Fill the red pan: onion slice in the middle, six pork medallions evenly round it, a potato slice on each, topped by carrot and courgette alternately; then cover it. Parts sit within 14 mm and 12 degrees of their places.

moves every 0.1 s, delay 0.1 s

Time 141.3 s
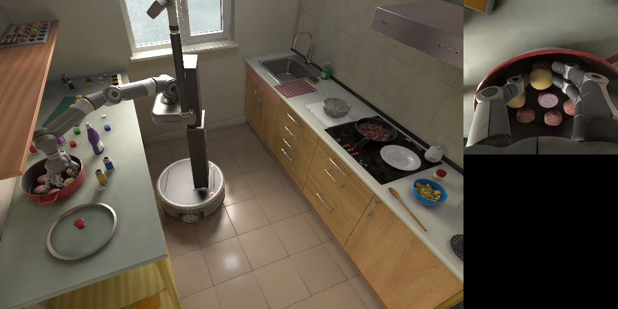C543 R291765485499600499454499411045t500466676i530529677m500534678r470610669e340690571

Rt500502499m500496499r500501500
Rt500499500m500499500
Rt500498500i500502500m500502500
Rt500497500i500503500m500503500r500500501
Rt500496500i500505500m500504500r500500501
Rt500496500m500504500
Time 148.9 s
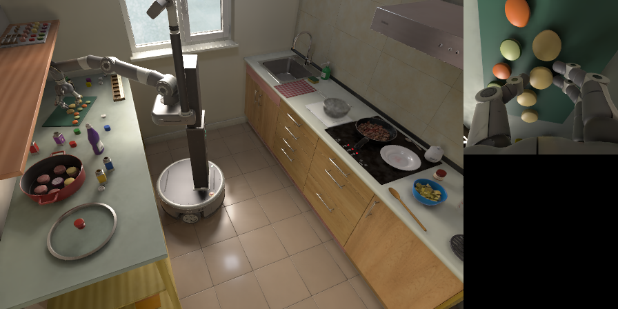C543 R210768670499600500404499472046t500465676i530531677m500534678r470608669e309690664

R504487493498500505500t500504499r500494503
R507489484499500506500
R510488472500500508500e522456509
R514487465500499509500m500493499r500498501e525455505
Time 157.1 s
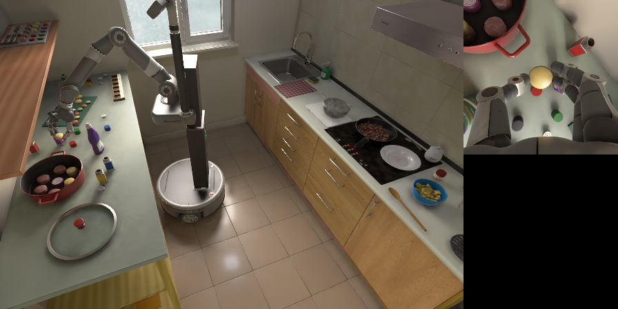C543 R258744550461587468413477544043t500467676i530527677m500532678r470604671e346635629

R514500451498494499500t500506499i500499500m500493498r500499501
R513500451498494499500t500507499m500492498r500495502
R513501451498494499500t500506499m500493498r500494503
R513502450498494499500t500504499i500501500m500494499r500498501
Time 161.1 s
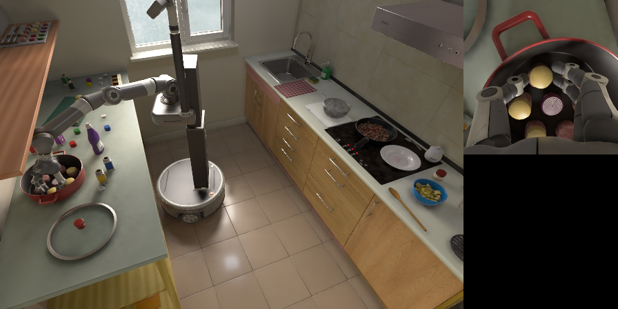C543 R278764469489595471402494517049t500464676i530530677m500536679r470605671e339691572

Rt500497500i500506501r500515490
Rr500513490
Rr500509493
R500498500m500500499r500506495
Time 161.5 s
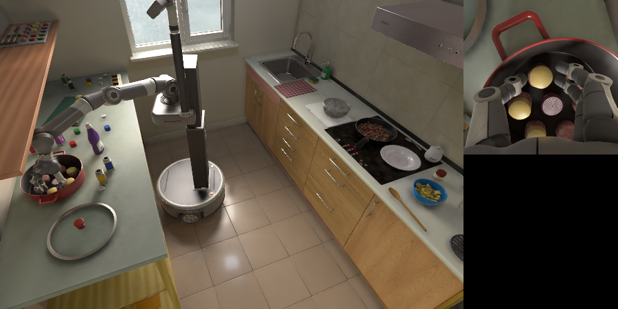C543 R278764469489595471402493517054t500461676i530537678m500538679r470620661e339691572

R501491500499500502500
R500486503498500504500
R498484512497501506500
R496485521497501507500
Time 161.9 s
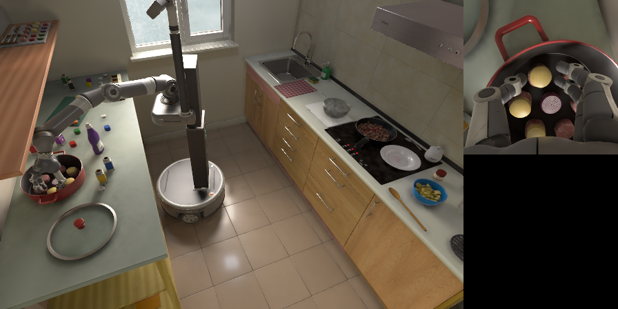C543 R278761469486594470402491517054t500460676i530537678m500538678r470624658e339685574

R494484530498501507500e498453533
R493484537498501507500e499455535
R491485544498501507500e503455537
R490485549498501507500t500498500i500502500m500501500e507457538
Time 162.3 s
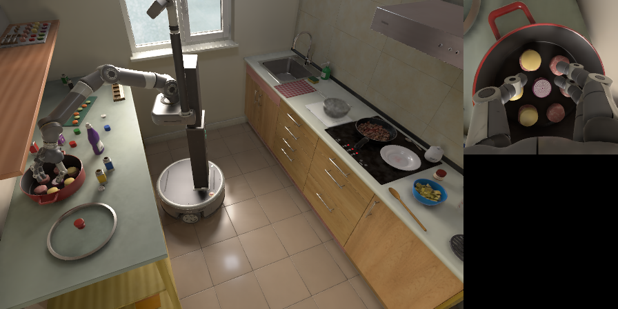C543 R275754482475591466404480519054t500460676i530537678m500538678r470624657e338664588

R489486552499501506500e507464537
R488489553500501504500
R487492553
R486494553501500501500
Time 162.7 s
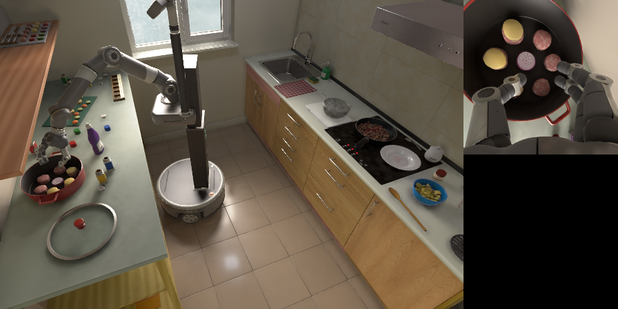C543 R270748504466587465407472521056t500459676i530538678m500538678r470624657e341647605

R485495552
R486496552502499499500
R485498553504494501500
R484499553506487503500
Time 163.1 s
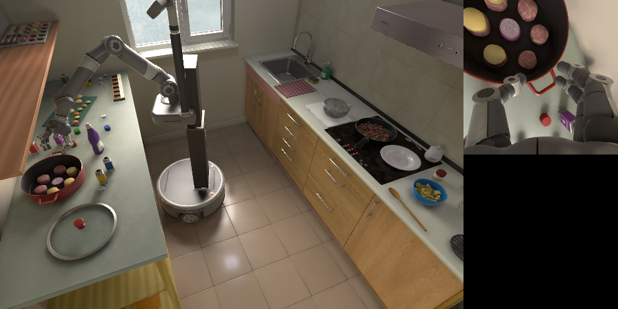C543 R264746527465587466407470521057t500459676i530539678m500538678r470624657e342640620

R484499553508484503500
R484500552508484504500e493500538
R484501551507484504500
R483502552508484504500
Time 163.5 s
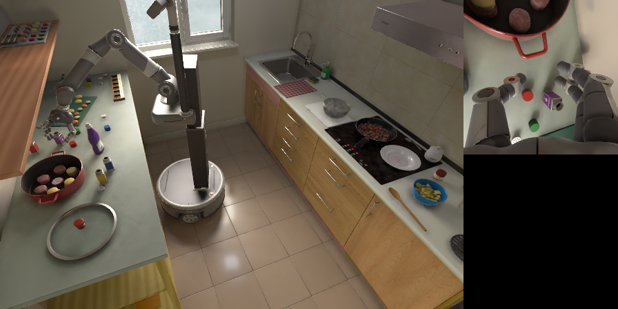C543 R257745551467588467407464496057t500459676i530539678m500538678r470624657e340638637

R481503552507484504500
R482505552507484503500
R481506552507484503500
R480506551507483504500
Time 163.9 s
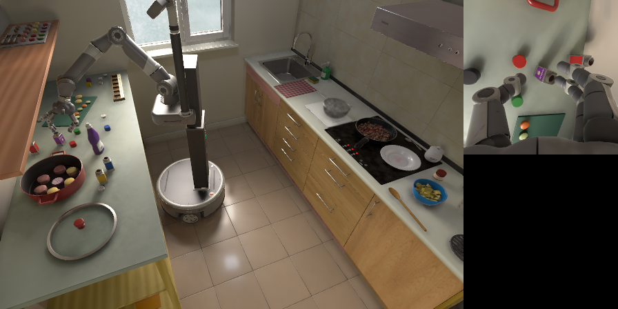C543 R249747574469590469413460470057t500459676i530539678m500538678r470624657e338640652

R480507550507483504500e492515533
R480508550507484503500
R479508550507484503500
R479508549507483503500
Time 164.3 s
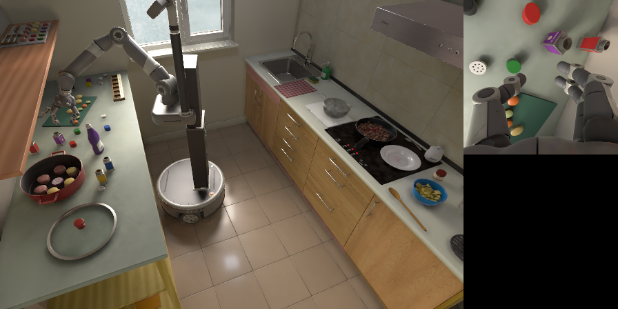C543 R239750599473592471429460442057t500459676i530539678m500538678r470624657e334648669

R479508549507483503500
R478508549507484502500
R478508549507487500500
R478508548507491498500
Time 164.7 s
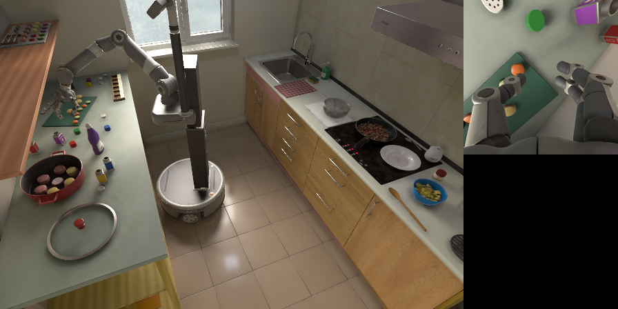C543 R231753619476593474445464424057t500459676i530539678m500538678r470624657e332655677

R477508548508495496500e484523502
R476508547508498494500
R476509545509500493500
R477509542510501492500
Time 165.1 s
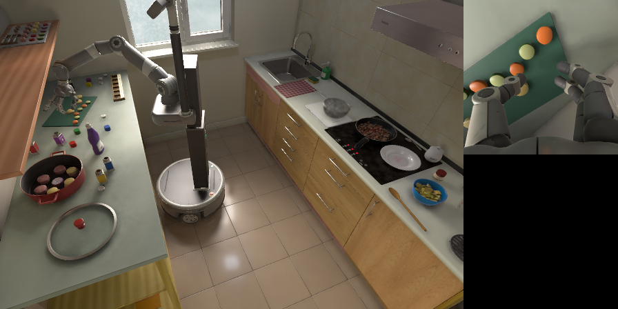C543 R220757643485597483451478416057t500459676i530539678m500538678r470624657e322668677

R482509531510501492500
R488510518509500492500
R494512507508500494500
R498515501506500496500
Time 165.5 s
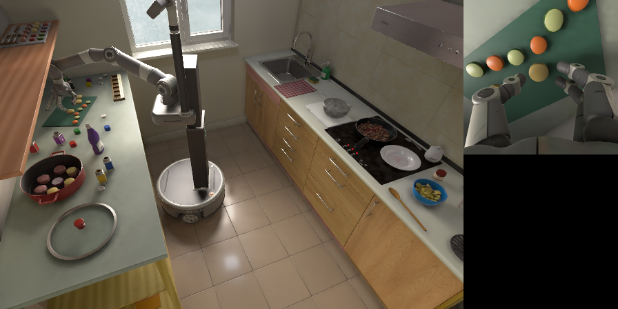C543 R214761655496600495449493414057t500459676i530539678m500538678r470624657e314679668

R500511499
R500505499
hold
hold
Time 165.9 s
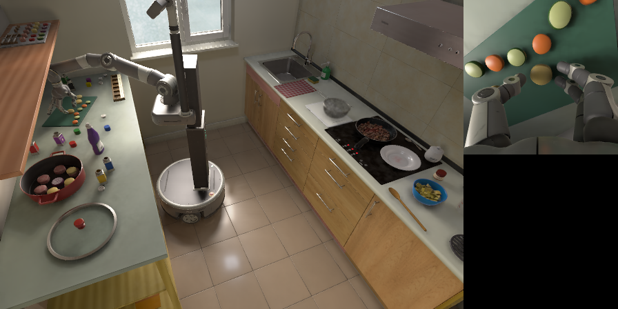C543 R213766656500600500449500414057t500459676i530539678m500538678r470624657e311684664

R500501500
R500505500
R500510500
R500511500
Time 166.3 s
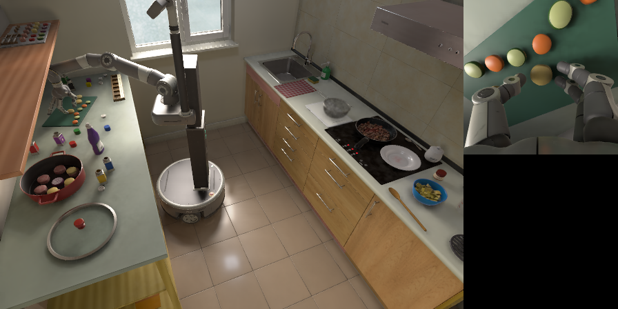C543 R213767656500600500449500414057t500459676i530539678m500538678r470624657e311684664

R500509500
R500505500
hold
hold
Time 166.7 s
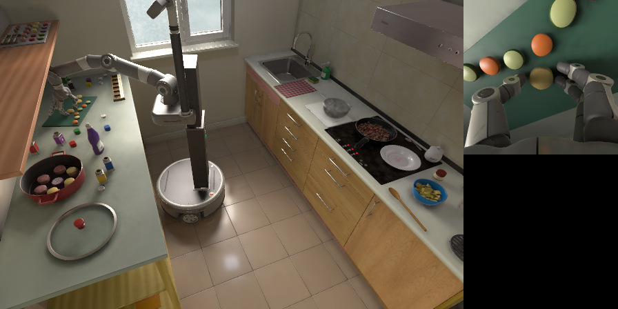C543 R213770656500600500449500414057t500459676i530539678m500538678r470624657e310685664

Rt500509500i500492500m500492500
Rt500502500i500499500m500499500
Rt500505499i500497500m500497500r500496503
Rt500506499i500496500m500497500r500493506
Rr500492506
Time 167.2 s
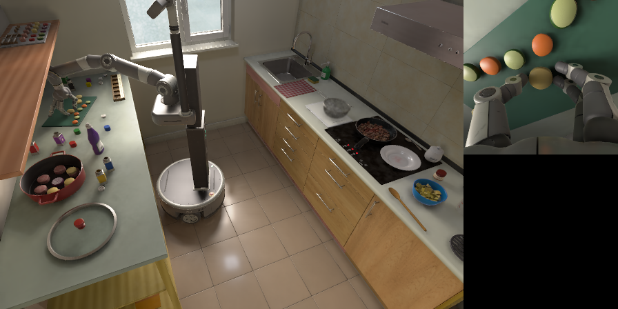C543 R213770656500600500449500414050t500462676i530535678m500535678r470623658e310685664

Ri500496499r500492506
R500500500t500504499i500497499m500495499r500492506
R500498500i500497499r500492505
R500495500i500498500r500492505
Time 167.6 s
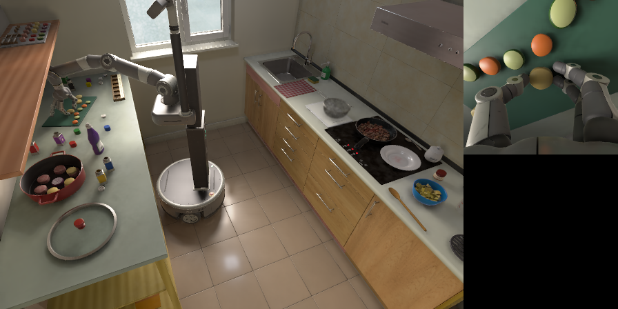C543 R213770655500600500449500414045t500466675i530531677m500534678r470612667e310685664

R501490500500500502500r500492505
R503487496499500504500r500492504
R508486489499500506500r500494503
R513486480499500508500t500504500e521463517
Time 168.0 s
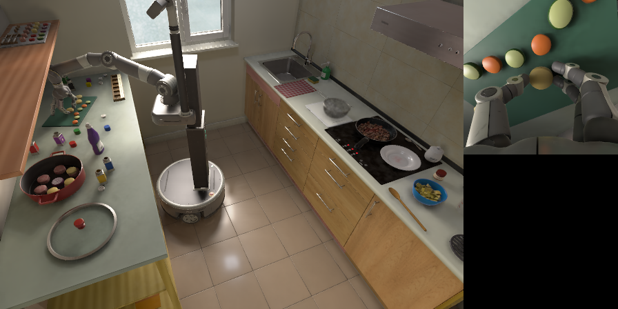C543 R213767655497600499449498414045t500466675i530529677m500534678r470604672e312680666

R518483471500500510500e526458515
R522481466500500511500
R525482460500500511500
R526483457500500510500t500504499i500499500m500494499
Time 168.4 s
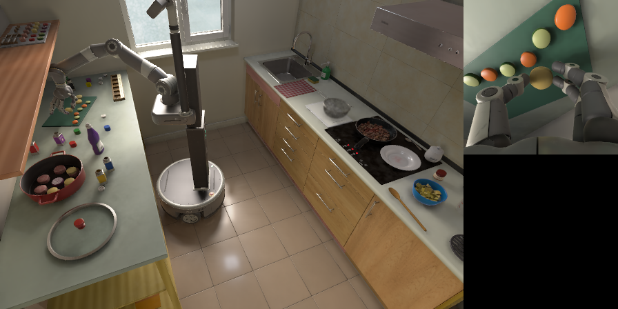C543 R222758641480598499450489414044t500466676i530529677m500534678r470601673e326658671

R525485456500500509500
R525486456500500508500
R524488454500500506500
R523490454500500505500e514482478
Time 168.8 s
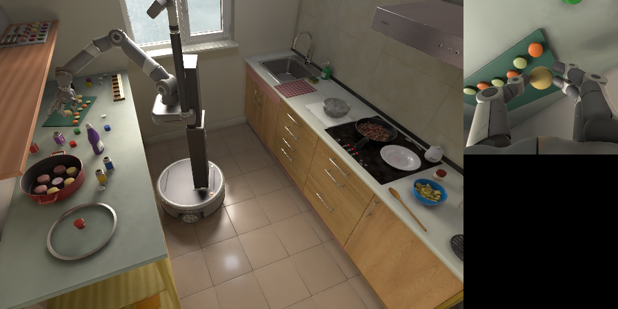C543 R231753624468595500452483414044t500467676i530528677m500534678r470601673e334647665

R522492454501500505500e511485477
R522492453501500504500e510487475
R521492452500501504500e508489473
R520493452499502504500e507492472
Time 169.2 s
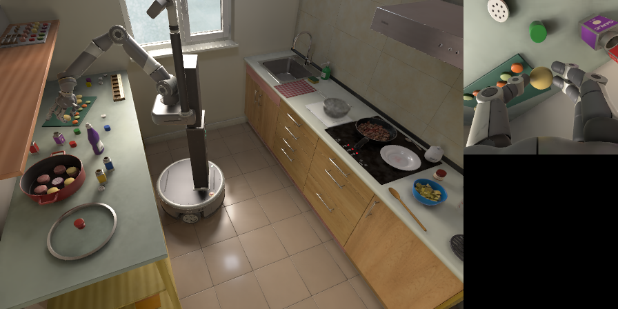C543 R241748603460592501453480414044t500467676i530528677m500534678r470601673e339639654

R519494452499503504500e506494472
R518494451500503504500e504497471
R516494450500502504500e502500471
R515494450500502505500e500502470
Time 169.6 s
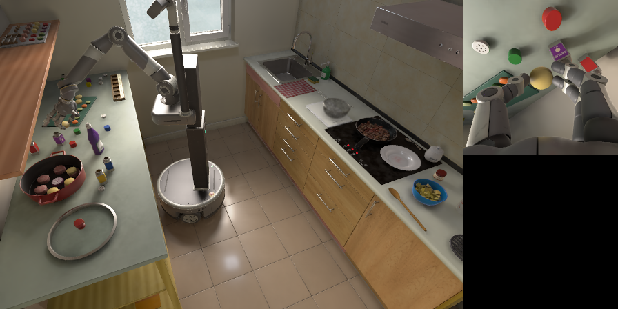C543 R250745579454589502451477416044t500467676i530528677m500534678r470601673e342637638

R514495450501503504500
R513496449502503503500
R512498448504503503500
R511499448505503503500
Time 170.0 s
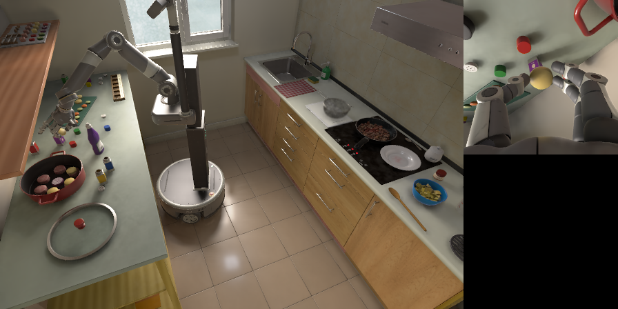C543 R255743559450586505449475418044t500467676i530528677m500534678r470601673e341639627

R511499447505503502500
R510500448506503501500
R509501448507503501500e498532449
R508501449507502501500e501536447
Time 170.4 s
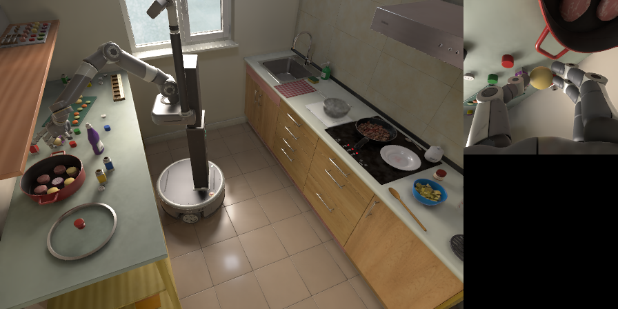C543 R260743536448584515445481419044t500467676i530528677m500534678r470601673e339648606

R507501455507502501500e505537450
R507501461507502501500e509539451
R505501468507502500500e510541457
R503502477507502498500
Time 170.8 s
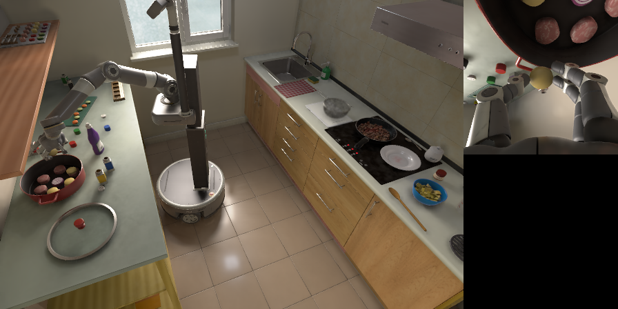C543 R263744516449582527442490419044t500467676i530528677m500534678r470601673e341665584

R501503485506502497500
R500504492505502497500
R500504498504501497500
hold
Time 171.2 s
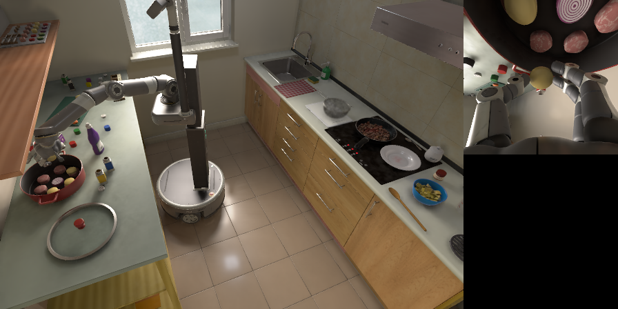C543 R264745509455581537439502421044t500467676i530528677m500534678r470601673e345687568

hold
R500499500
hold
hold
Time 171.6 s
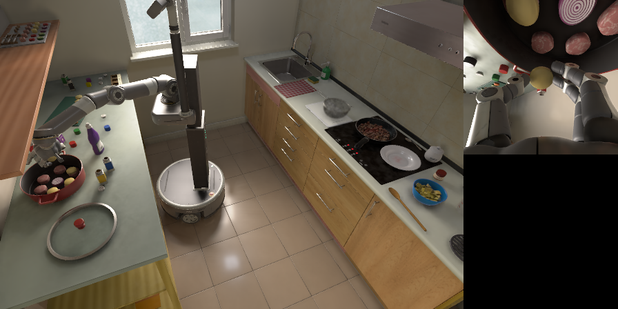C543 R264746509455581537439503421044t500467676i530528677m500534678r470601673e345688568

R499503502498501497500
R499506502495501494500
R498509501492500490500
R498511501490500487500
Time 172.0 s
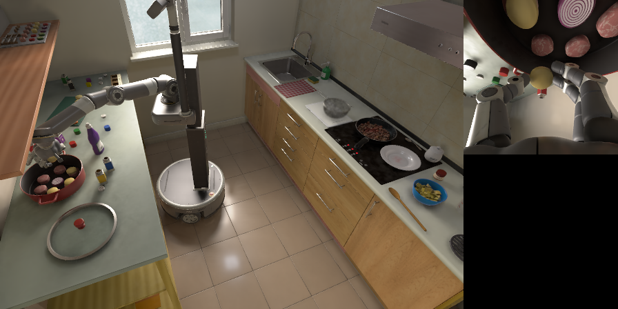C543 R264747509459584535438503421044t500467676i530528677m500534678r470601673e344688569

R498512502489500486500
R498513502488500486500
R498512502488500486500
R498513502489500486500
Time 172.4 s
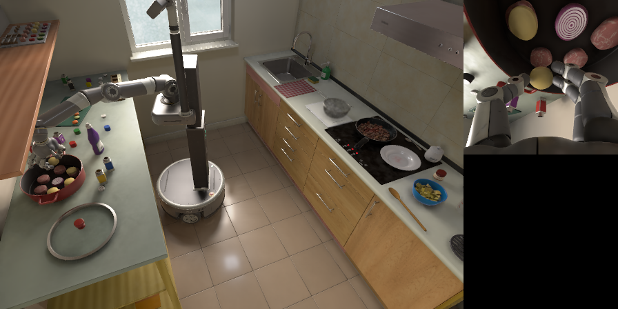C543 R264753509477595521439503421044t500467676i530528677m500534678r470601673e336687576

R498518501492500491500
R499522500496500496500
R500518500
R500512500
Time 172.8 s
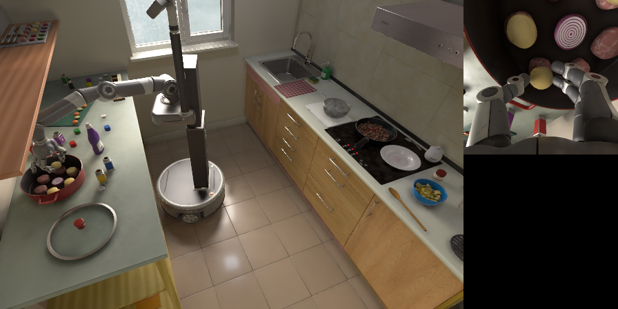C543 R264761509491599510439502421044t500467676i530528677m500534678r470601673e331690581

R500506500
hold
hold
Rt500503499m500495499
R500500501500500499500t500501500m500498500
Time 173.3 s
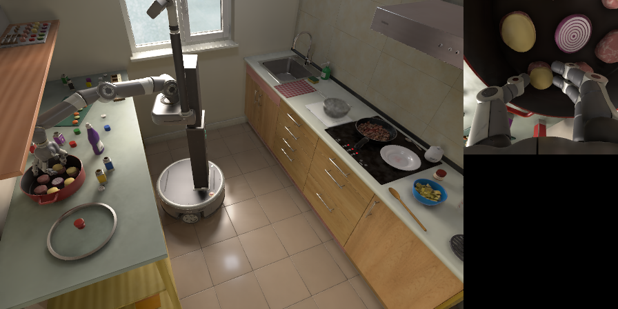C543 R264764509491599509439502421044t500467676i530528677m500534678r470601673e330691581

Rt500499500i500501500m500501500
Rt500498500i500503500m500502500
Rt500496500i500504500m500503500
Rt500496500i500505500m500504500
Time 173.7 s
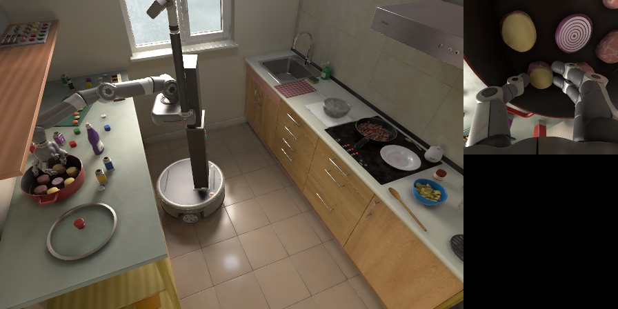C543 R264765509492599509439503421048t500465676i530530677m500536678r470601673e330692581

R500499500t500496500i500506500m500502500r500509495
Ri500505501r500514491
R500499500m500499500r500515490
R500492500500500502500r500512491
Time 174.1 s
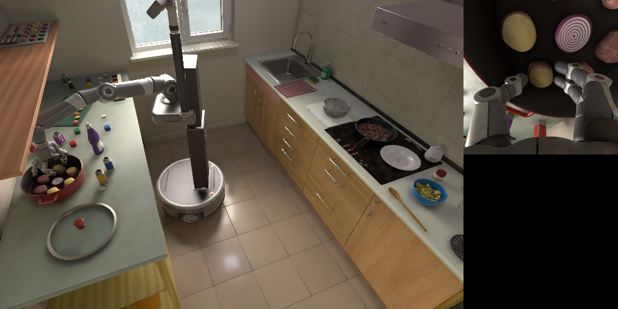C543 R264764509492599509439503421054t500461676i530535677m500538678r470608669e330692580

R501486500500500505500i500501500r500508494
R501483501500499509500r500506496
R502484502500499513500
R502484503499499516500r500504497e505458520
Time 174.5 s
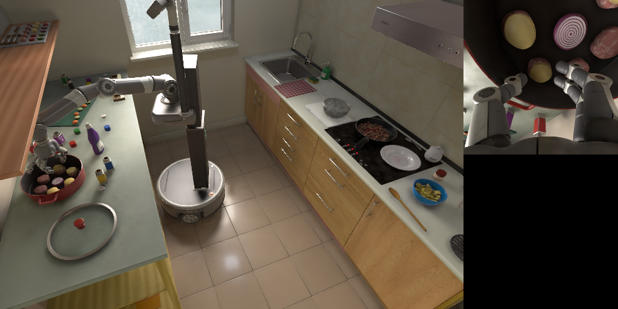C543 R264759509482598509440497420053t500461676i530537678m500537678r470621660e331679585

R502482504499499518500e507461519
R500480508499499517500e511463516
R499479512499499515500t500498500i500502500m500502500e513465515
R496480524499499512500r500501499e510466524
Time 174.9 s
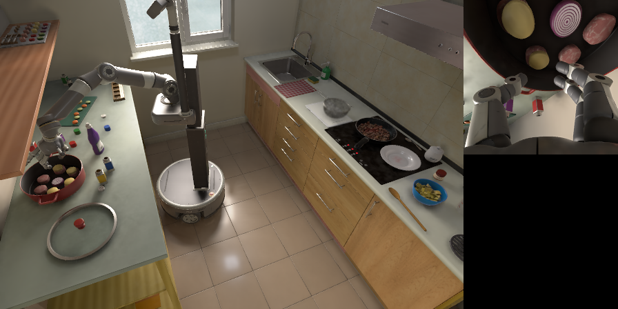C543 R264752511460591508443482420053t500461676i530537678m500537678r470624658e334666592

R492482536498500509500e506466533
R489486546495503505500
R488489550493506502500
R487492551492509501500
